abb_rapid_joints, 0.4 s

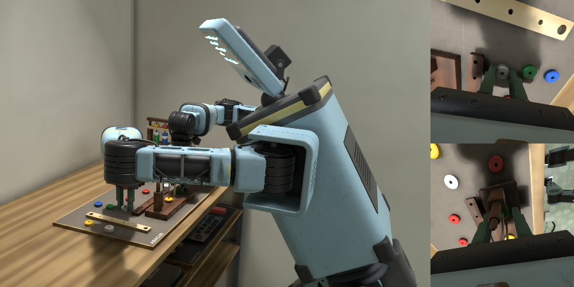R joints 119 25 -87 111 89 -92 -4, 441 -64 72, 0 0 -100, -100 1 0, 38. L joints 121 23 -97 87 90 -83 -27, 555 95 28, 0 0 -100, 100 -1 0, 25. Torso joints 346. Base. Camera -96 1140 573, 32 -91 -26, -94 -34 5
T_ROB_R: MoveAbsJ [119.2,25.5,-87.1,111.2,89.0,-92.5,-3.9], vmax, fine, tool0;
T_ROB_R: g_MoveTo 37.7;
T_ROB_L: MoveAbsJ [121.4,23.1,-97.3,86.8,90.3,-82.7,-26.8], vmax, fine, tool0;
T_ROB_L: g_MoveTo 24.8;
Set_torso [345.8];
Set_base [0.0,0.0,0.0];

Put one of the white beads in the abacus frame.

T_ROB_R: MoveAbsJ [125.0,28.0,-80.9,112.5,97.2,-98.6,-13.6], vmax, fine, tool0;
T_ROB_L: MoveAbsJ [125.9,23.1,-95.4,89.7,94.0,-86.3,-24.3], vmax, fine, tool0;
T_ROB_L: g_MoveTo 0.0;
Set_base [0.0,-0.2,0.0];
